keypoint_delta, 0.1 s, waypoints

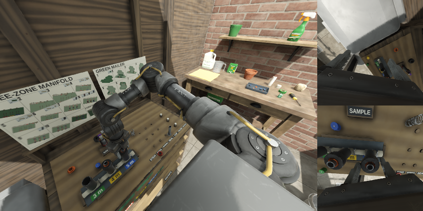R -194 558 288, 0 100 0, 43 0 90, 57. L -522 344 -21, 0 100 0, -7 0 100, 110. Base. Camera 690, 0 64 77, 100 0 0

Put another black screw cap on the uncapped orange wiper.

R499500500500500496502500504 L500500500 B500500499
